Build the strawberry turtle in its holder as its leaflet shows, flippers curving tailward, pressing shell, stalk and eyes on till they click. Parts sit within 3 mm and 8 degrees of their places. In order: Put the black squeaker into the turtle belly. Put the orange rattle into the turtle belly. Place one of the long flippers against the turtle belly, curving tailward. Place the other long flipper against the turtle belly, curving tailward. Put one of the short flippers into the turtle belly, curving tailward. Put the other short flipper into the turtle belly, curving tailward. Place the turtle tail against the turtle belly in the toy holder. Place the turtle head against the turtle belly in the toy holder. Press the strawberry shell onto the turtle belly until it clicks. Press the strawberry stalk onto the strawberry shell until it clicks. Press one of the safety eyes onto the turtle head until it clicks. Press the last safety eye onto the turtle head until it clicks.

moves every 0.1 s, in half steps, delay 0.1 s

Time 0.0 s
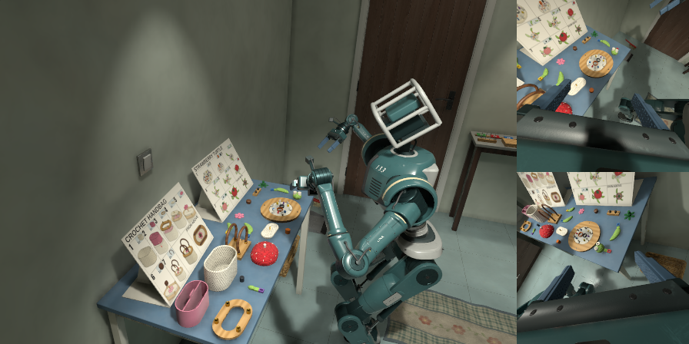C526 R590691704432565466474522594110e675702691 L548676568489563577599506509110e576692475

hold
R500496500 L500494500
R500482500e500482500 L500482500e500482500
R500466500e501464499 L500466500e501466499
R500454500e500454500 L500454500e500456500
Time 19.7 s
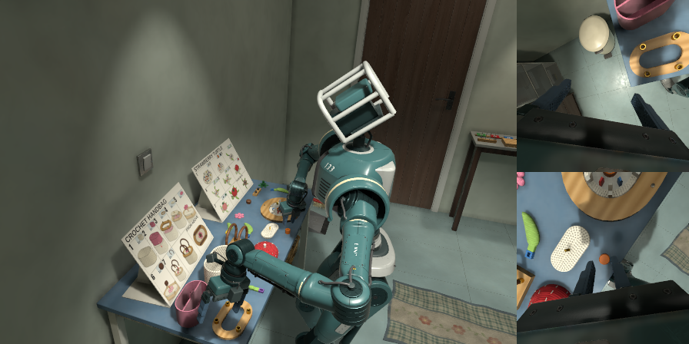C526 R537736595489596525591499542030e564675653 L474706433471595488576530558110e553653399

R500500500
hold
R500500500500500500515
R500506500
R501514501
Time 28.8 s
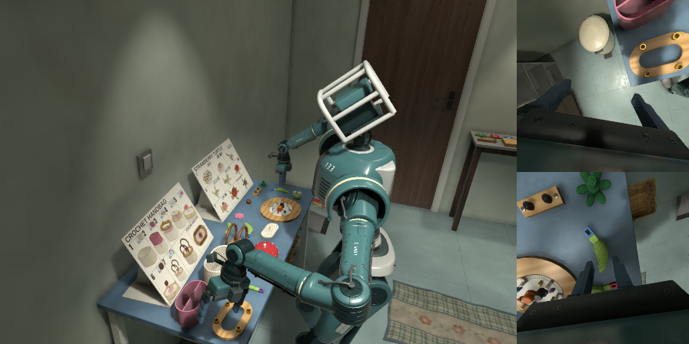C526 R534739693500600500541500591038e589640664 L474706433471595488576530558110e553653399

R496540502
R497540500
R500534500
R500524500
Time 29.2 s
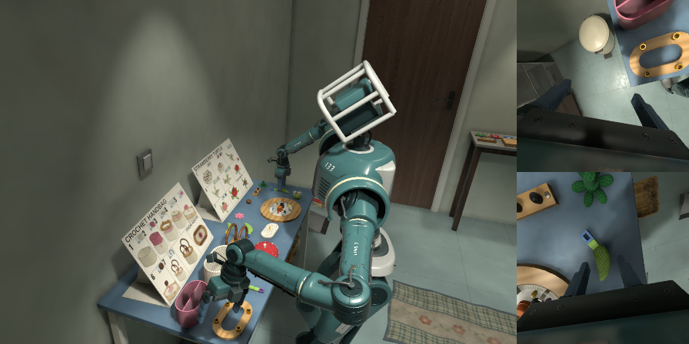C526 R534747693500600500542500591050e585645664 L474706433471595488576530558110e553653399

R500514500
R500506500
hold
hold
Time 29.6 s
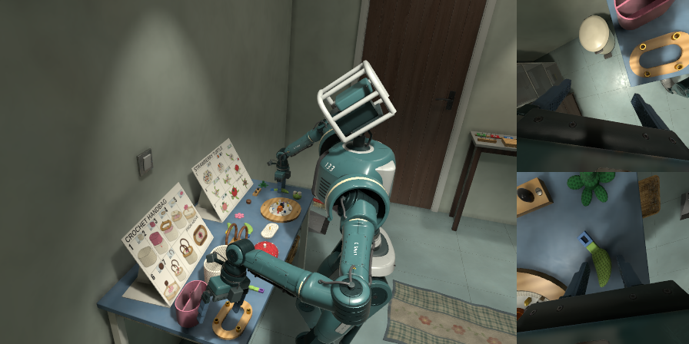C526 R534750693500600500542500591050e584647664 L474706433471595488576530558110e553653399

R500500500500500500460
R500500500500500500460
R500500500500500500460
R500500500500500500464
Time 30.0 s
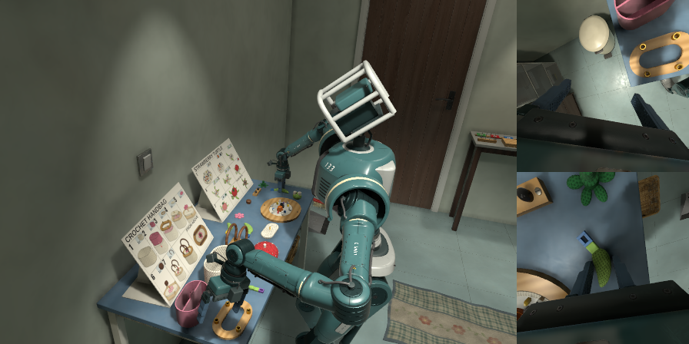C526 R534750693500600500542500591032e584647664 L474706433471595488576530558110e553653399

hold
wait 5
R500498500
R500484500
R500466500
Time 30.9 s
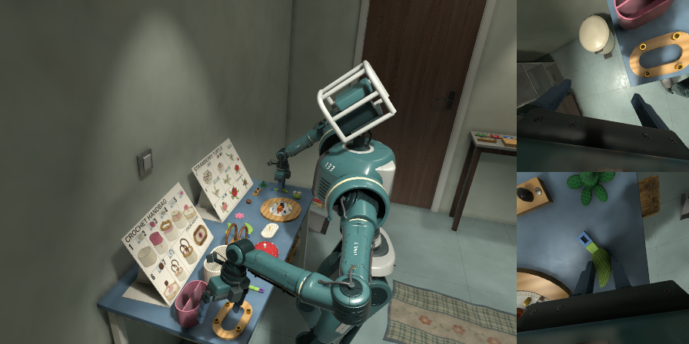C526 R534750693500600500542500591029e584647664 L474706433471595488576530558110e553653399

R499442499500498500500
R497424494500494500500
R494434489501482501500
R491458483503470503500
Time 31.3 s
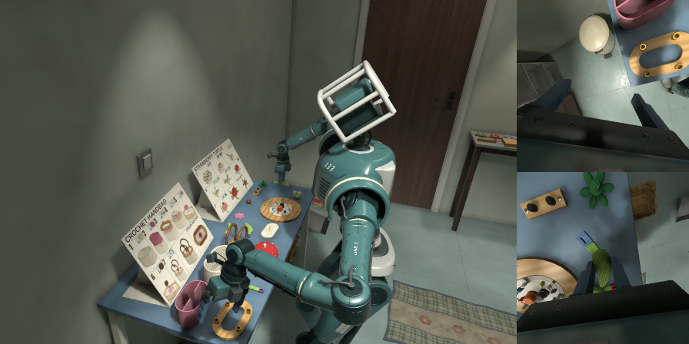C526 R533739693500600501540500592029e589640664 L474706433471595488576530558110e553653399

R488480478503462503500
R488492478504462501500
R489500479506462503500
R489500479506462503500
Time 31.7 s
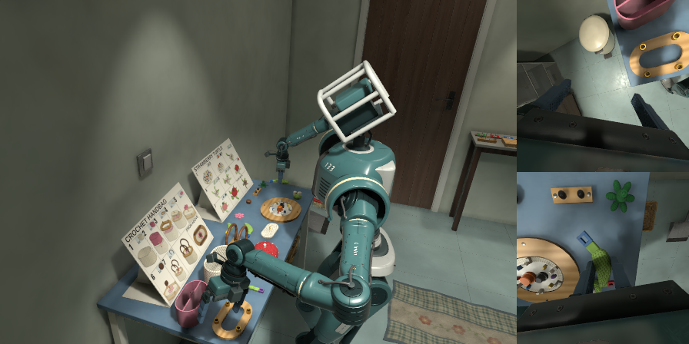C526 R531733688497600504512497599029e591636664 L474706433471595488576530558110e553653399

R489500479506462500500
R489500479506462500500
R489502479506462500500
R489500479507462501500
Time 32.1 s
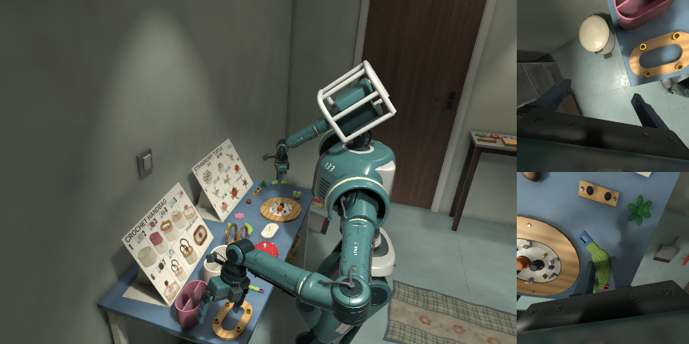C526 R529733683495600507483492598029e592635664 L474706433471595488576530558110e553653399

R488500478507464501500
R489500479506464500500
R489500479507462498500
R488500478507462498500
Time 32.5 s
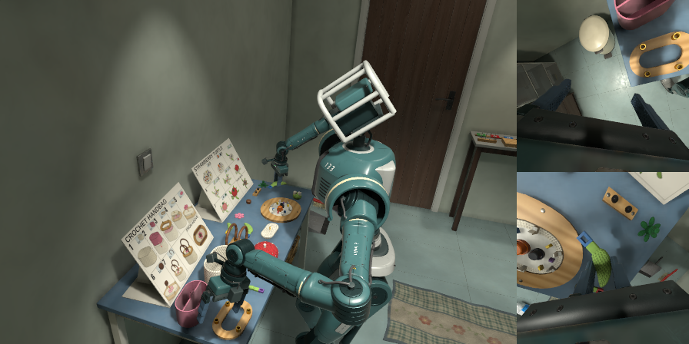C526 R526733679492599510457487590029e592635664 L474706433471595488576530558110e553653399

R488500478508464500500
R489500479508464500500
R489500479507462498500
R489500479508462497500
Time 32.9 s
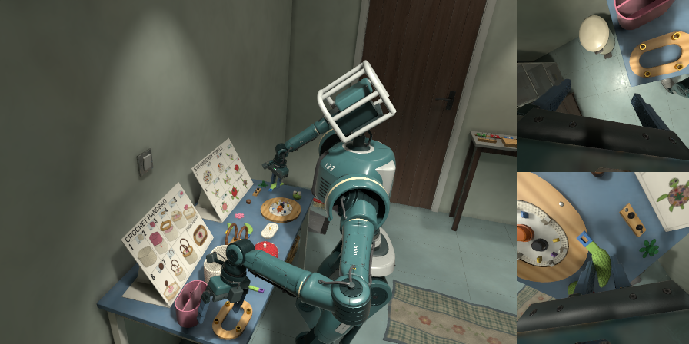C526 R524733675489598514434482573029e592635664 L474706433471595488576530558110e553653399

R488500478508462497500
R489500479508464497500
R489500479508464497500
R490500478508464497500
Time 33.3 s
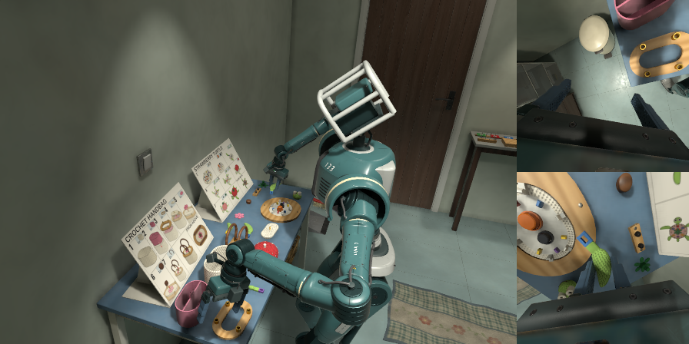C526 R522733670487598517416480551029e591636664 L474706433471595488576530558110e553653399

R489500476508464494500
R489500476505464491500
R489500476502462491500
R490500478502462491500
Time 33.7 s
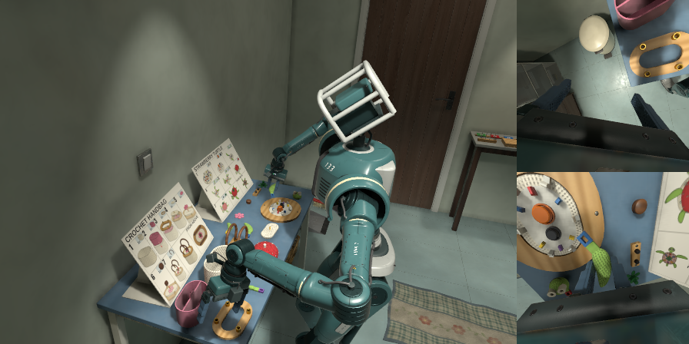C526 R519733665486597518405482525029e590637664 L474706433471595488576530558110e553653399

R490502478501464490500
R490502478501464490500
R489500476500464492500
R490500475500462492500
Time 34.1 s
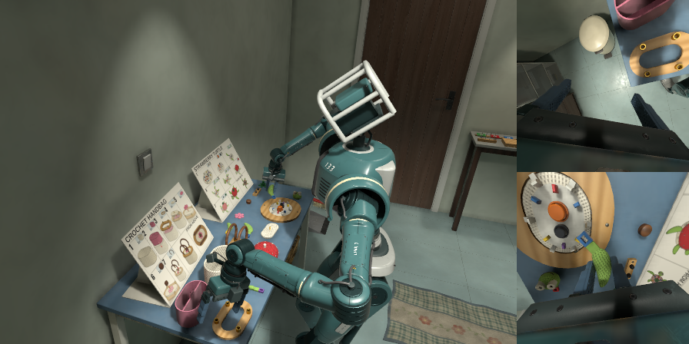C526 R517733660488598515401488498029e588640664 L474706433471595488576530558110e553653399

R492500476500464492500
R492502476498464490500
R489502476498462490500
R490500478500462492500
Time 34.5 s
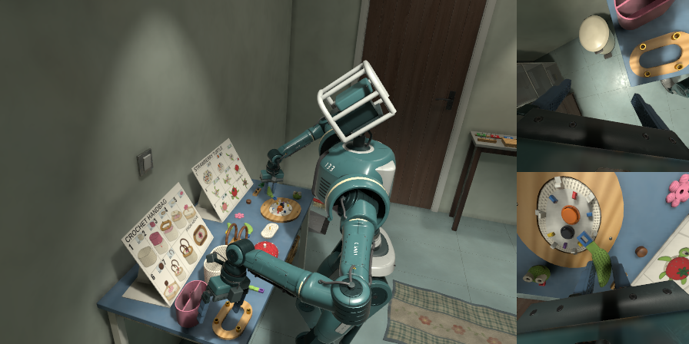C526 R515733655491599511405495470029e586643664 L474706433471595488576530558110e553653399

R492500476498464493500
R492500476498464493500
R490500478498464493500
R489500476498462493500
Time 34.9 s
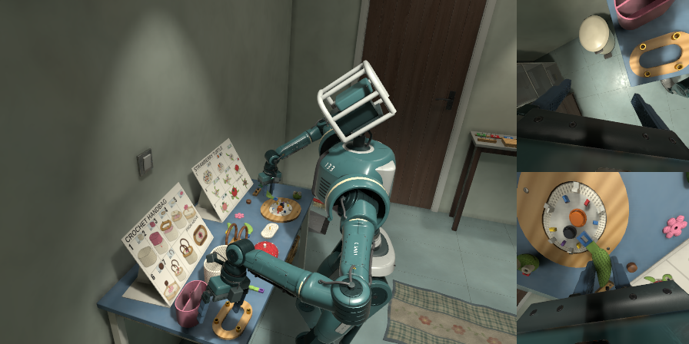C526 R513733650493599508417499445029e583646664 L474706433471595488576530558110e553653399

R490500478498462493500
R490502475497462494500
R490502478497464494500
R490500478497464494500
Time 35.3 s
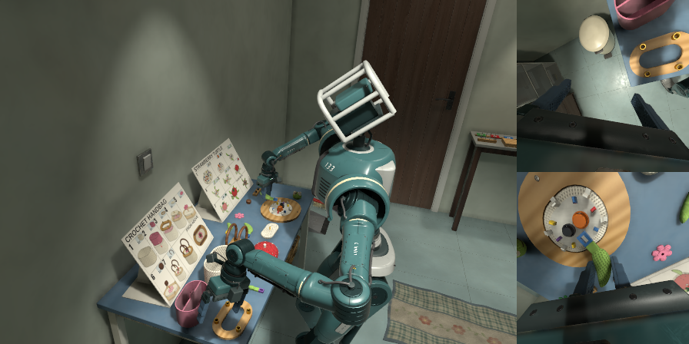C526 R511733645496600505435501424029e581649664 L474706433471595488576530558110e553653399

R490500478497462494500e480506498
R492502476497462494500e483508498
R490508478496466496500e486510498
R495518482496470496500e483516495
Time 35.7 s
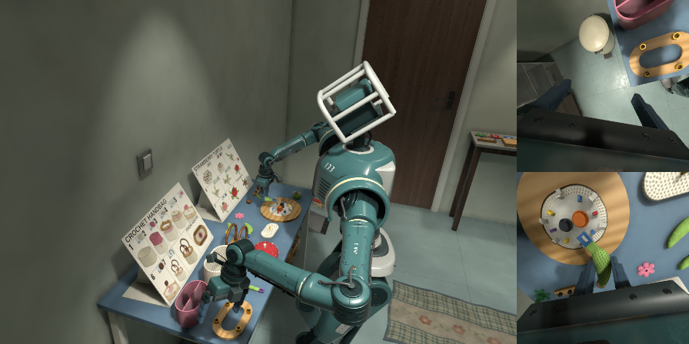C526 R509733640499600502459501409029e577651663 L474706433471595488576530558110e553653399

R495530487497478497500
R498542493499488499500
R500540497
R500528500
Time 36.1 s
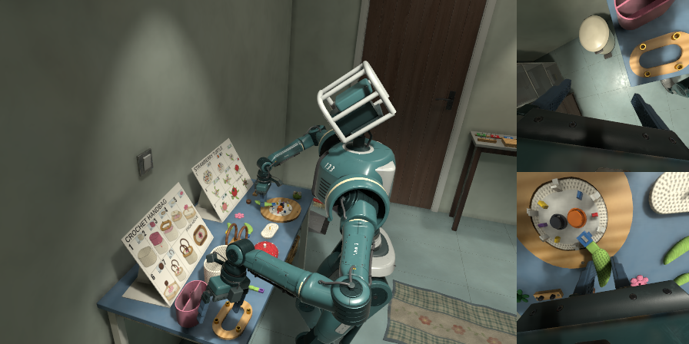C526 R509739638500600500472500404029e574655662 L474706433471595488576530558110e553653399

hold
R500504500
R500500500
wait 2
R500502497
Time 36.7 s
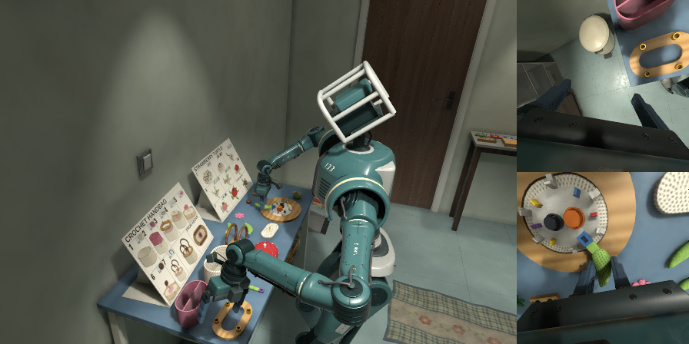C526 R509743638500600500472500404029e573657662 L474706433471595488576530558110e553653399

R498506496500498500500
R500508497
R500508500
R500508500
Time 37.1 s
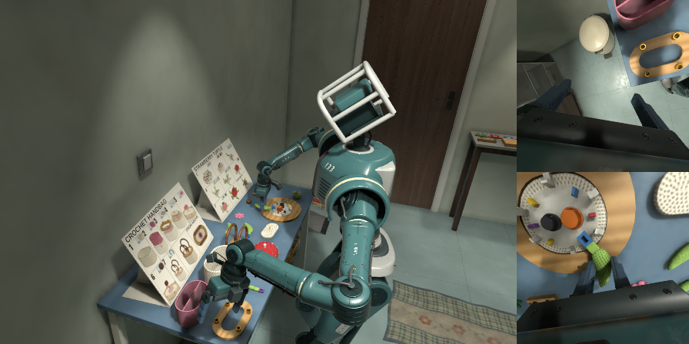C526 R508744637500600500473500404029e573657662 L474706433471595488576530558110e553653399

R500508500
R500508500
R500508500
R500508500
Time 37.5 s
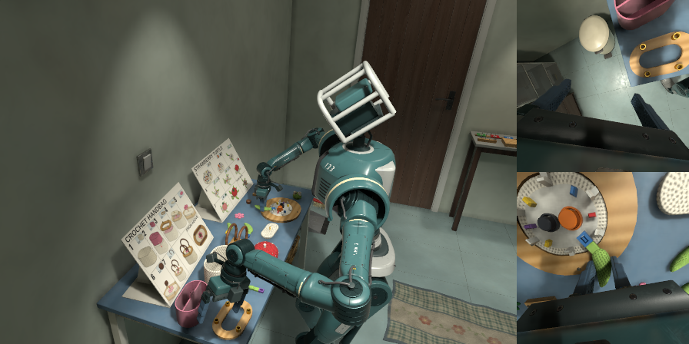C526 R508746637500600500473500404029e572658661 L474706433471595488576530558110e553653399

R500508500
hold
R501504499
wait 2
R500502500500500500520
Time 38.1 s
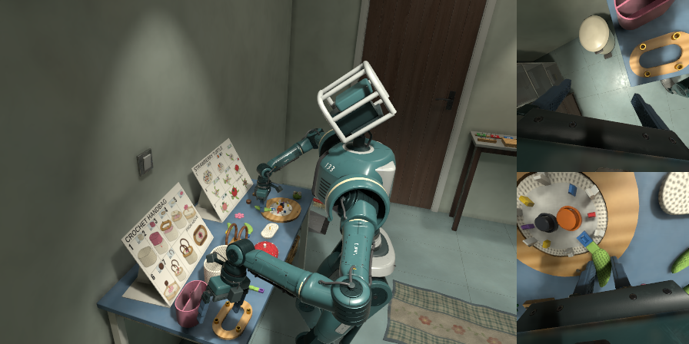C526 R508747637500600500473500404029e572659661 L474706433471595488576530558110e553653399

R500500500
hold
R500496500
R500486500
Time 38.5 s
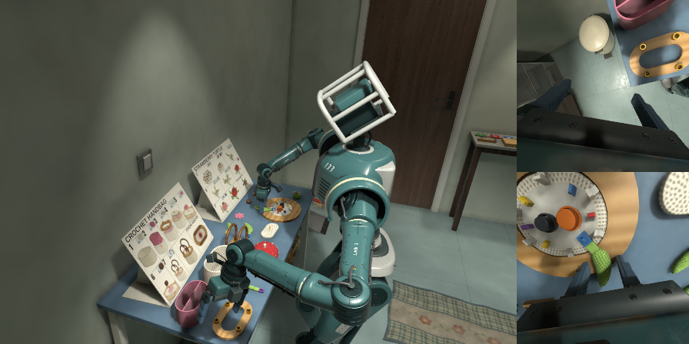C526 R508747637500600500473500404049e572659661 L474706433471595488576530558110e553653399

R499472499500502500500
R495452490500506500500
R492442482500514500500
R487456469500526500500
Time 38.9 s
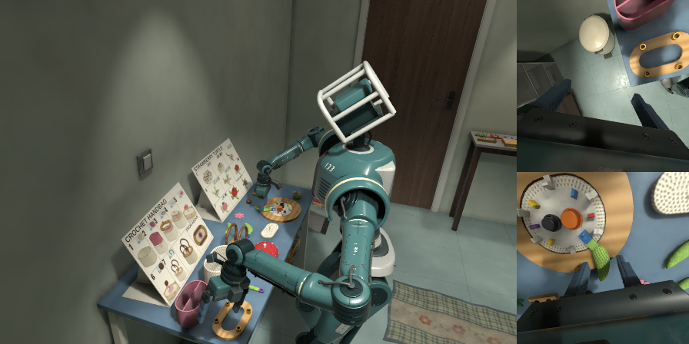C526 R508741636500600500471500404049e573656662 L474706433471595488576530558110e553653399

R481478458500534500500
R478494453500536500500
R479500454500538500500
R481502453500538500500
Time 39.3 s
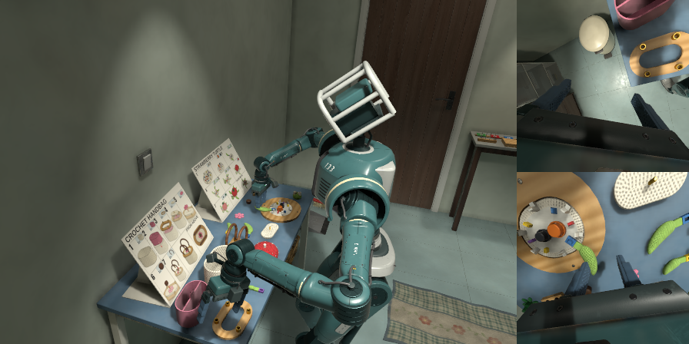C526 R505735628500600500450500413049e570658661 L474706433471595488576530558110e553653399

R481504453500538500500
R478504453500538500500
R478504453500540500500
R479502454500540500500
